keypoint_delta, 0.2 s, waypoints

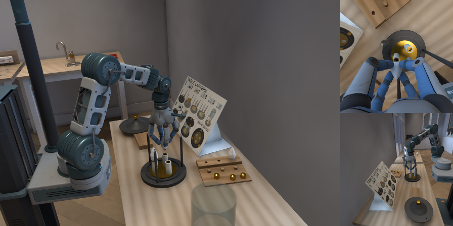R -59 637 1068, 0 100 0, -95 0 -31, 25, tips 0 -22 157, 22 0 158, 0 22 157, -21 0 158. Base. Camera 785, -2 43 90, 100 5 0

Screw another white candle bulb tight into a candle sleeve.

R500512500483500501515500501t500507497i486499494m500490495r514499494 B500500500
